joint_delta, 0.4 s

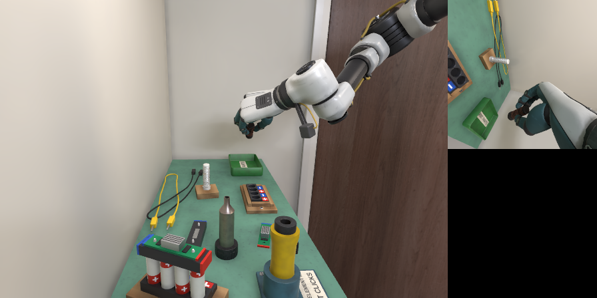R joints -36 67 103 -6 -77 51, 264 -653 967, -40 -70 -59, 87 -49 0, 11, tips 15 33 124, 24 58 125, 6 59 126, -10 43 56, -22 42 51. Torso joints 441. Base. Camera 707 -95 1103, -52 -81 -27, -84 54 1

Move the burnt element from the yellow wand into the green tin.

R420525315479692607489t501518494i498491497m500491496r500500500l501499501 B500500500
